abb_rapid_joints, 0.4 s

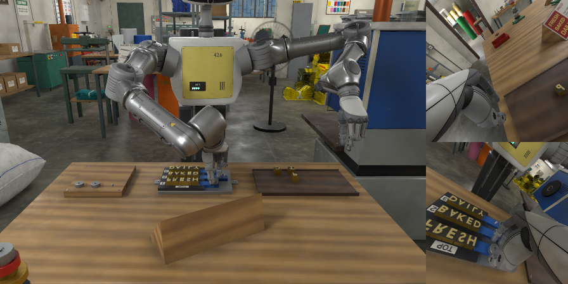R joints 81 30 -90 54 -49 91 56, 601 -48 43, -2 2 -100, -92 38 2, 27, tips 15 30 134, 26 73 135, 6 74 135, -11 45 62. L joints 80 91 -96 126 51 -43 68, 604 373 132, 0 0 -100, -100 9 0, 14, tips 15 -29 134, 16 -73 136, 7 -47 80, -11 -43 71. Torso joints 654. Base. Camera 1478 -184 478, -93 14 -34, 15 99 0
T_ROB_R: MoveAbsJ [80.5,29.8,-90.4,54.0,-49.3,91.0,55.7], vmax, fine, tool0;
T_ROB_R: g_MoveTo 27.5;
T_ROB_R: Set_thumb [15.1,29.5,133.8];
T_ROB_R: Set_index [25.8,72.9,135.0];
T_ROB_R: Set_middle [6.0,73.5,135.2];
T_ROB_R: Set_ring [-10.9,45.0,62.0];
T_ROB_L: MoveAbsJ [79.7,91.3,-96.0,125.9,51.3,-43.4,67.7], vmax, fine, tool0;
T_ROB_L: g_MoveTo 14.1;
T_ROB_L: Set_thumb [15.1,-29.4,134.2];
T_ROB_L: Set_index [16.2,-72.6,135.9];
T_ROB_L: Set_middle [7.0,-46.6,80.1];
T_ROB_L: Set_ring [-10.5,-43.5,71.4];
Set_torso [654.2];
Set_base [0.0,0.0,0.0];

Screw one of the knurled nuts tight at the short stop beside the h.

T_ROB_R: MoveAbsJ [88.5,18.6,-98.6,47.3,-65.3,107.6,11.8], vmax, fine, tool0;
T_ROB_R: g_MoveTo 29.7;
T_ROB_R: Set_thumb [15.1,27.5,133.8];
T_ROB_R: Set_index [25.8,73.9,135.0];
T_ROB_R: Set_middle [6.7,73.8,135.2];
T_ROB_R: Set_ring [-10.8,43.9,70.9];
T_ROB_L: MoveAbsJ [79.7,91.3,-96.0,126.0,51.3,-43.5,67.8], vmax, fine, tool0;
T_ROB_L: Set_thumb [14.9,-29.5,134.2];
T_ROB_L: Set_index [16.0,-72.4,135.9];
T_ROB_L: Set_middle [6.9,-46.6,80.2];
T_ROB_L: Set_ring [-10.5,-43.5,71.5];
Set_base [0.0,0.1,0.0];
